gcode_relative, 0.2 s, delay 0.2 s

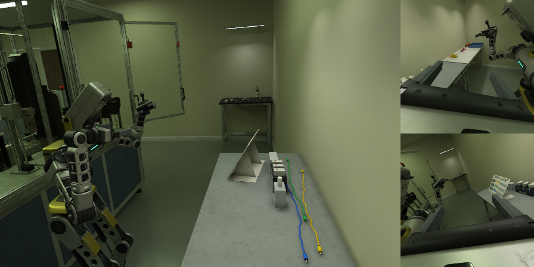R 344 -203 450, 40 91 -7, 91 -40 -12, 110. L 327 292 432, 30 -95 -7, -91 -26 -34, 110. Base. Camera 793 -1253 704, -9 96 -27, 100 7 -7

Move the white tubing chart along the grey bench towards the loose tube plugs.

T1 G91 G1 X4.1 Y-2.8 Z-6.9 A-1.5 B1.5 C-2.3 S70.0
T2 G91 G1 X4.0 Y-1.3 Z6.9 A0.8 B1.7 C2.5 S70.0
